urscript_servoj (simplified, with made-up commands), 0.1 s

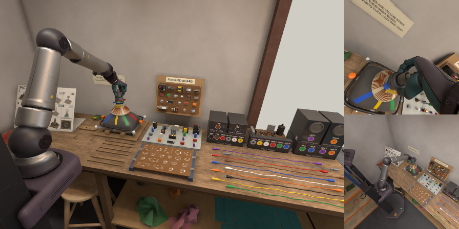R joints -3 37 -4 82 -6 25 13, 691 3 248, 1 0 -100, 99 -14 1, 39, tips 5 16 123, 25 68 124, 7 71 122, -11 42 56, -22 41 51. Torso joints 683. Base. Camera -336 -544 708, 87 16 -46, 20 -98 3
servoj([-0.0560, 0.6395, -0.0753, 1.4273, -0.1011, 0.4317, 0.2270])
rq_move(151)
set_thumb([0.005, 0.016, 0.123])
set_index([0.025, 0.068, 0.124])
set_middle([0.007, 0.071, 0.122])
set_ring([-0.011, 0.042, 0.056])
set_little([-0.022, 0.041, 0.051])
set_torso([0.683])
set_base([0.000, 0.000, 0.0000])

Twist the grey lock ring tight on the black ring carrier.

servoj([-0.1159, 0.6784, -0.1470, 1.4303, -0.1096, 0.4466, 0.3249])
rq_move(192)
set_thumb([0.020, 0.060, 0.109])
set_index([0.022, 0.052, 0.119])
set_middle([0.006, 0.053, 0.118])
set_ring([-0.010, 0.042, 0.056])
set_little([-0.021, 0.040, 0.051])
set_torso([0.682])
